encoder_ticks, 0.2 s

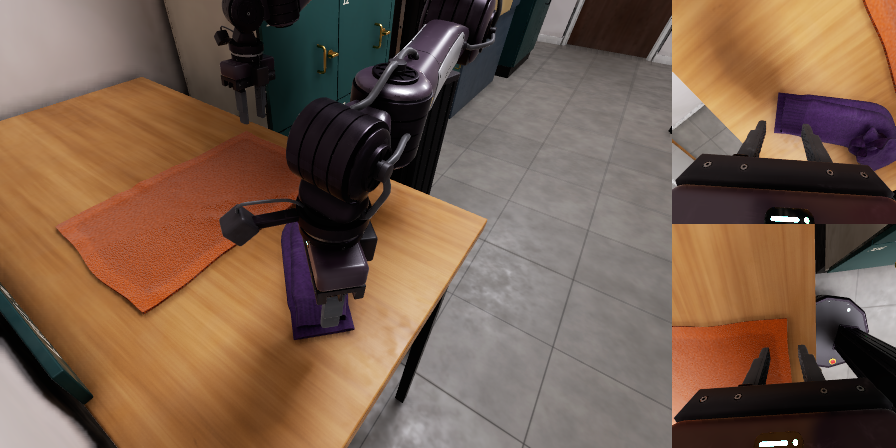R joints -30 7 -24 115 38 -79 64, 281 -152 861, 7 1 -100, -98 -20 -7, 40. L joints 9 -1 24 82 -11 -91 -41, 476 348 872, 2 -7 -100, -46 -88 5, 50. Torso joints 889. Base. Camera 637 546 1227, -49 -55 -68, -76 65 2
1708,2129,1780,3359,2483,1149,2776,40,2155,2042,2326,2980,1923,1015,1586,50,889,0,0,2048

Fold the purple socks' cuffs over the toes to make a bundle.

1709,2130,1779,3358,2483,1149,2776,40,2152,2047,2318,2939,1926,1056,1590,50,889,0,0,2048
